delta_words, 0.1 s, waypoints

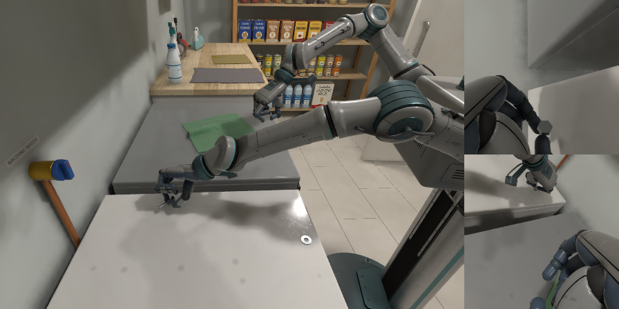R 119 373 746, 0 100 0, -87 0 -50, 8, tips 17 29 104, 18 67 105, 7 36 87, -9 32 78, -18 32 70. L -165 469 461, -46 75 -49, 78 8 -62, 0, tips 17 -37 104, 19 -54 103, 7 -32 71, -8 -29 64, -17 -31 57. Camera 488, 1 56 83, 100 -1 0

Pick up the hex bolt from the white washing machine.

R right 0 tipaway 0t500500500i499500500m499500500r500500500l501500500 L right 54 up 7 near 6 ccw 15t501496497i502507495m500500499r500500498l501500501
